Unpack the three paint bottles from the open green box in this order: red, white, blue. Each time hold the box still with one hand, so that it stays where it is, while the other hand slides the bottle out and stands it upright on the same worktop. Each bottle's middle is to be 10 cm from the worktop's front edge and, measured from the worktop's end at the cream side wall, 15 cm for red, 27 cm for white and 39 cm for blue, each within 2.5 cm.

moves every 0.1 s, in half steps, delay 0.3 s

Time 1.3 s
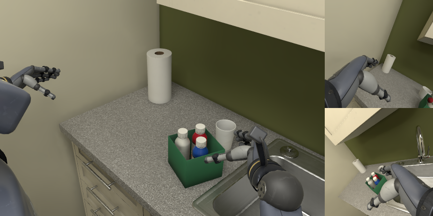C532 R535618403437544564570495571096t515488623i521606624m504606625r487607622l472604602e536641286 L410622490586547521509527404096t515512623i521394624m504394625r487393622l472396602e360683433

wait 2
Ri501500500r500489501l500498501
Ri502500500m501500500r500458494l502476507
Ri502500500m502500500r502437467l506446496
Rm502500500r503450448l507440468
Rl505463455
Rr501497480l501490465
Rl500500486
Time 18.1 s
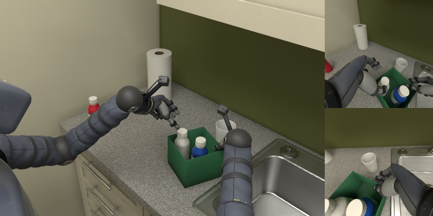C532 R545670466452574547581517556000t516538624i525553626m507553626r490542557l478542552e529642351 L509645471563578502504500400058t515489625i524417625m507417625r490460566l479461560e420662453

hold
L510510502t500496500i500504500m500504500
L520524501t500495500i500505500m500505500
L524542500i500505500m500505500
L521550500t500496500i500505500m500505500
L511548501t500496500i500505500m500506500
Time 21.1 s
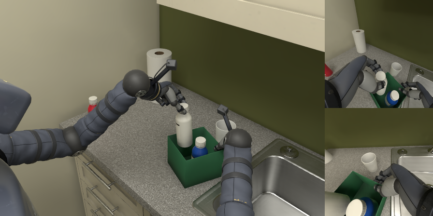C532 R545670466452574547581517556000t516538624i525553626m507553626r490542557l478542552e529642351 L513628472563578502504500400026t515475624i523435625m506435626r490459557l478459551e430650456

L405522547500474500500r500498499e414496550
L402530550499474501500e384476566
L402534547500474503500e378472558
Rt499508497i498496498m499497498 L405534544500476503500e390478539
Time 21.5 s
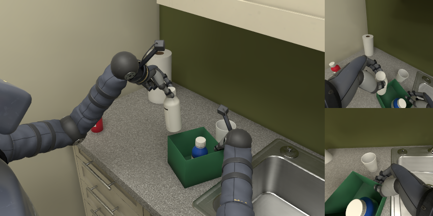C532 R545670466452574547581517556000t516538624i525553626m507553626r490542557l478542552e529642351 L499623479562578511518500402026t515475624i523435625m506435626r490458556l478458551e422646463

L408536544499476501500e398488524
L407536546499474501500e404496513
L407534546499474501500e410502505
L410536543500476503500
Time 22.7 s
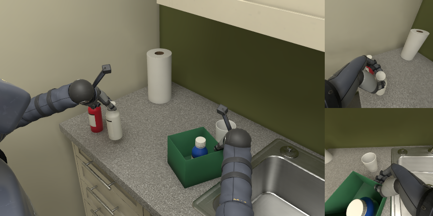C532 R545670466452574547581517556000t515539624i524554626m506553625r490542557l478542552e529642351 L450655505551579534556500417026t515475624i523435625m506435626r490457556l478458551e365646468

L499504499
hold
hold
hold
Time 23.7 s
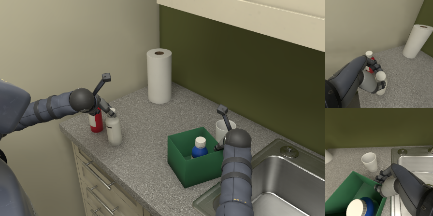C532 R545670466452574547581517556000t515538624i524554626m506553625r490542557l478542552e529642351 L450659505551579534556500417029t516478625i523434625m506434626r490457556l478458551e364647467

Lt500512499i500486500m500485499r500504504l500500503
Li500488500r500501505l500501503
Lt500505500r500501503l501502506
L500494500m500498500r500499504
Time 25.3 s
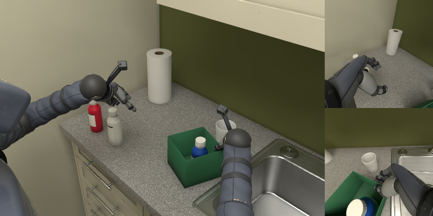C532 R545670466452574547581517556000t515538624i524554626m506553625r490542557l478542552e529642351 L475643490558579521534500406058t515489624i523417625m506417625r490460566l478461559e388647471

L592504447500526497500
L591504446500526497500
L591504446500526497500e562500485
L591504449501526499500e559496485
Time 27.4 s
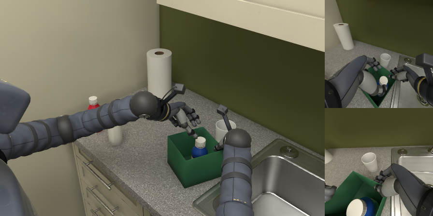C532 R545670466452574547581517556000t515538624i524554626m506553625r490542557l478542552e529642351 L524647460564577491486499401050t515486625i524422625m506421625r490460566l478461559e422649461

L504540499t499496500i500504500m500505500
L500524500t499496500i500504500m500505500e493506501
Lt500496500i500504500m500505500
Lt500495500i500504500m500505500
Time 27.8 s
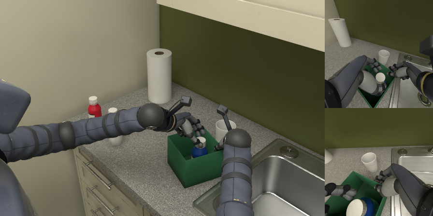C532 R545670466452574547581517556000t515538624i524554626m506553625r490542557l478542552e529642351 L528657459564577491486499401039t515481625i524427625m506427625r490460566l478461559e422653459

Lt500495500i500504500m500505500
Lt500495500i500504500m500505500
Lt500500499i500504501m501500500
Lt500498499i499500500m500501499
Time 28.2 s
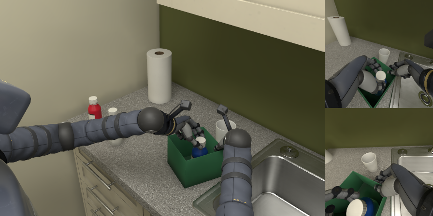C532 R545670466452574547581517556000t515538624i524554626m506553625r490542557l478542552e529642351 L528658460564577491486500401029t515476625i524433625m506432626r490460566l478461559e421653459

Lt501490498i499502499m500505498
Lt502482496i499506498m499509497r500500497l501500498
Lt502476494i499510497m499512496
Lt502478494r500500497l501499497
Lr500500497
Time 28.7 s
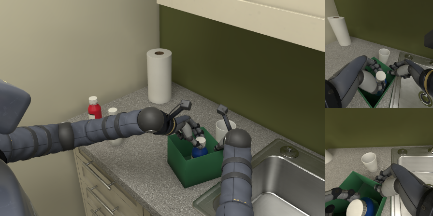C532 R545670466452574547581517556000t515538624i524554626m506553625r490542557l478542552e529642351 L528658460564577491486500401027t515475624i524433625m506433625r490460566l478461559e421653459

Ll500500498
L500488500r500500497l500500498
L500470500
L500440500r500499497l500499498
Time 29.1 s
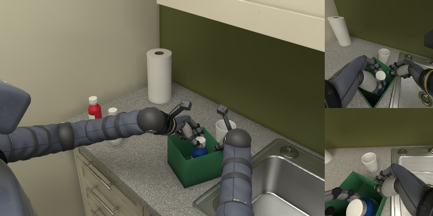C532 R545670466452574547581517556000t515538624i524554626m506553625r490542557l478542552e529642351 L528658460564577491486500401026t515474624i524434625m505433625r490460561l479460556e421653459

L499416499
L499400499r500499498l500499498e528446510
L499398499e528440510
L499398501
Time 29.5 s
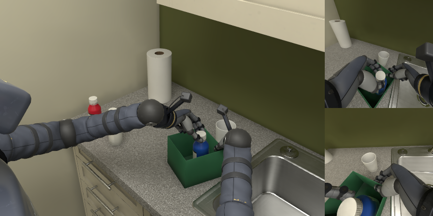C532 R545670466452574547581517556000t515538624i524554626m506553625r490542557l478542552e529642351 L528647460564577491486500401025t515474624i524434625m505433625r490459558l478459553e425648460

L494402502r499499499l500500499
L470420511500494500500
L439446522500488500500
L416478532501484501500e453494528
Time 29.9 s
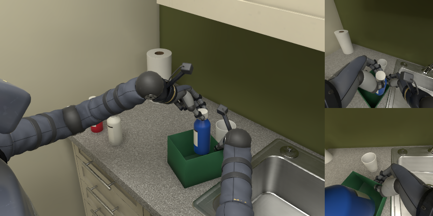C532 R545670466452574547581517556000t515538624i524554626m506553625r490542557l478542552e529642351 L527626460564577491486499401025t515474624i524434625m505433625r490459557l478459552e430636461

L406502536501482501500e440510529
L403516535499482501500e430522527
L403518535499482501500e429520523
L406518536500482503500e424518523
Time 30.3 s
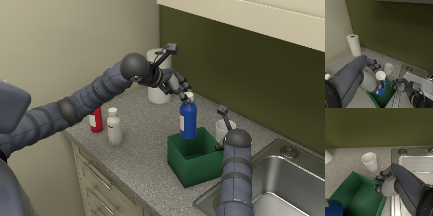C532 R545670466452574547581517556000t515538624i524554626m506553625r490542557l478542552e529642351 L511620466564577498497500400025t515474624i524434625m505433625r490458556l478459551e422634467

L406520536500482503500e415500525
Rm500499500 L409528533500484503500e396482528
L415536530500484503500e395484521
L426548528499488501500e406506506
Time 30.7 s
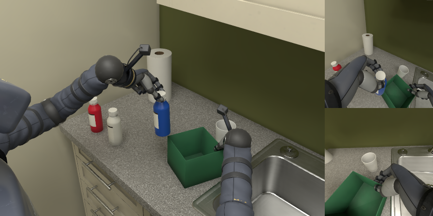C532 R545670466452574547581517556000t515538624i524554626m506553625r490542557l478542552e529642351 L491624474563577506510500400025t515474624i524434625m505433625r490458556l478459551e406637472

L441562523499490501500e418522495
L458572516
L473580508
L481580506500498500500
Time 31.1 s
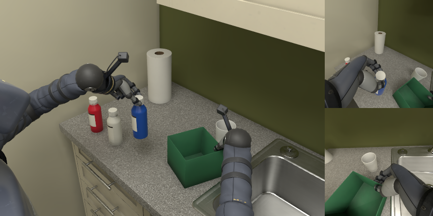C532 R545670466452574547581517556000t515538624i524554626m506554625r490542557l478542552e529642351 L475634481561578512519499402025t515474624i524434625m505433626r490458556l478459551e385638474

L486576505t501479494r500499499
L491562505
L496544501e481508493
L500526500e490502498
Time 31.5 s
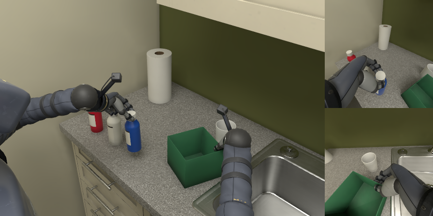C532 R545670466452574547581517556000t515538624i524554626m506554625r490542557l478542552e529642351 L470651483561578513521499402025t515474624i524434625m505433626r490458556l478459551e374644471

L501514499
hold
L500502500
hold
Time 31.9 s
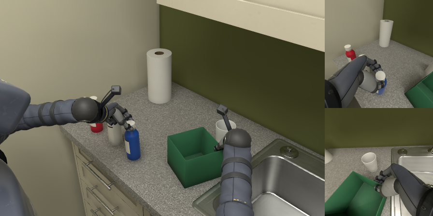C532 R545670466452574547581517556000t515538624i524554626m506554625r490542557l478542552e529642351 L470659483561578513521500402025t514474624i524434625m505433626r490457556l478459551e371645470

hold
R500500500t500506498 Lt502482495i499508498m501510496
R500498500t500503499i500499500m500499500 L500502500t501492498i499503499m500504498
Rt500499500i500501500m500501500 Lt500501500i500499500m499500500
Rt500498500i500502500m500502500 L499502499t500502500i500498500m499498500
Rt500497500i500503500m500504500 Lt500503500i500497500m500497500
Rt500496500i500504500m500505500 Lt500503500i500496500m500496500
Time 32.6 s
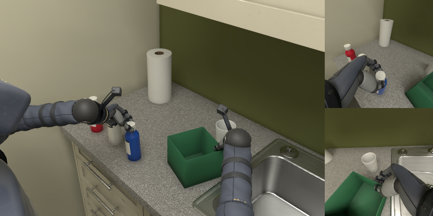C532 R545670466452574547581517556002t515537624i524554626m506554626r490542557l478542552e529642351 L470659483561578513521500402027t514475624i524433625m505432625r490457556l478459551e371645470

Rt500490500i500512500m500511500r500499502l500499502 Lt500509500i500490500m500490500r500500503l500500502
Rt500493500i500510499m500509500r501497503l501497503 Lt500512500i500487500m501487500r500501504l500501503
Rr500499506l501498504 Lr500502507l501503504
R500494500i500502500l500500502 L500494500t501505500l501502505
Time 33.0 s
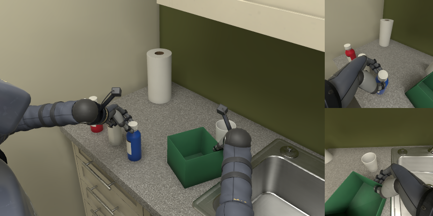C532 R545670466452574547581517556013t515532624i524560626m506560625r490542557l478541552e529642351 L470659483561578513521499402038t514480624i524428625m505427626r490457556l478459551e371646470

R500486500r500500503l500500502 L500482500i500498500r500499503l500500503
R499470499r500500502l500500502 L500464500r500500502l500499503
R500446497r500500502 L501442499r500500502l501500502
R502428493r500500502l500500502e508474503 L500426497r500501503
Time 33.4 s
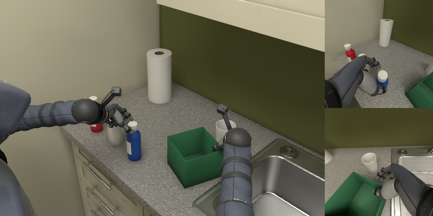C532 R545669466452574547581517556024t515528624i524567626m506566625r490540563l478540556e529641351 L470658483561578513521500402057t515489624i524417625m506417626r490459563l478461557e371645470

R502422482r500500502 L499422499r500501501
R503428465 L493424493r500501501l500500501
R506440444l501500501 L480432475e515470511
R508450428 L467444457e498466510
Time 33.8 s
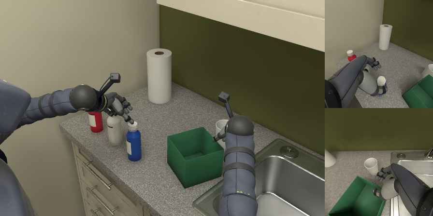C532 R545656464452574547581517556024t515528624i524567626m506566625r490540566l478539559e531636350 L470644483561578513521500402058t515490625i524417625m506417626r490460566l479461559e376641472

R509456423 L456462445e481458509
R505462431 L456478448e476458506
R503474452 L467490463e477470504
R501484475 L481496479e490480501
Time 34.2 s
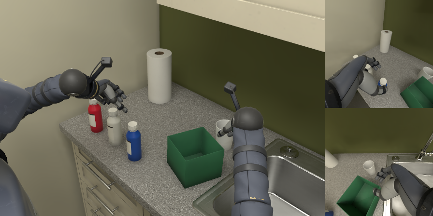C532 R547644450453574548582517555024t515528624i524567626m506566625r490540566l479539559e537634339 L464632475561578513521500402058t515490625i524417625m506416626r490460566l478461560e376634474

L493500493e497488500
R501500499
R500500500
hold
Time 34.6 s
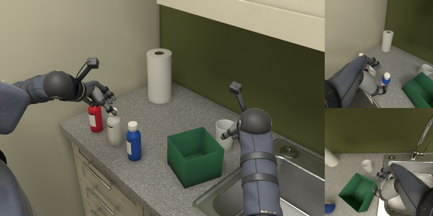C532 R547640443452574547581517556024t515528624i524567626m506566625r490540566l479539559e539633333 L459630469561578513521500402058t515490625i524417625m506416626r490460566l478461560e373629475

hold
hold
hold
hold
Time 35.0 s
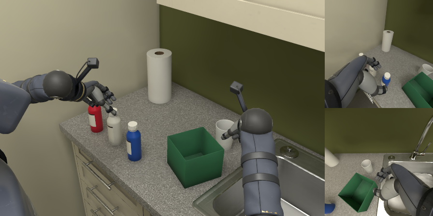C532 R547640443452574547581517556024t515528624i524567626m506566625r490540566l479539559e539633333 L459630469561578513521500402058t515490625i524417625m506416626r490460566l478461560e373629475

hold
hold
hold
hold
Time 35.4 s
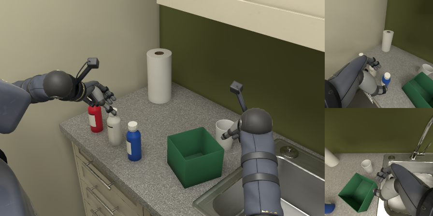C532 R547640443452574547581517556024t515528624i524567626m506566625r490540566l479539559e539633333 L459630469561578513521500402058t515490625i524417625m506416626r490460566l478461560e373629475

hold
hold
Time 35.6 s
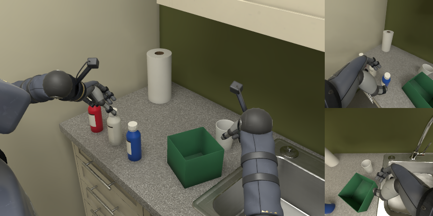C532 R547640443452574547581517556024t515528624i524567626m506566625r490540566l479539559e539633333 L459630469561578513521500402058t515490625i524417625m506416626r490460566l478461560e373629475

hold
hold
hold
hold
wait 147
done
